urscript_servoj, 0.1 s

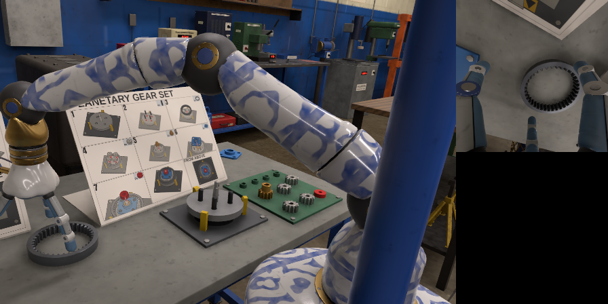R joints -38 55 26 61 -22 68 141, 443 465 40, -1 1 -100, 19 -98 -1, 142, tips 0 -82 146, 71 41 146, -71 41 147. Torso joints 505. Base. Camera -254 447 444, 83 -46 -33, -46 -88 7
servoj([-0.6577, 0.9671, 0.4489, 1.0651, -0.3842, 1.1813, 2.4539])
rq_move(0)
set_thumb([0.000, -0.082, 0.146])
set_index([0.071, 0.041, 0.146])
set_middle([-0.071, 0.041, 0.147])
set_torso([0.505])
set_base([0.000, 0.000, 0.0000])

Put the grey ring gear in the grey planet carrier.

servoj([-0.5930, 0.9062, 0.4754, 1.1862, -0.3960, 1.1354, 2.3241])
set_thumb([0.000, -0.082, 0.147])
set_index([0.071, 0.041, 0.147])
set_base([0.000, 0.000, -0.0001])
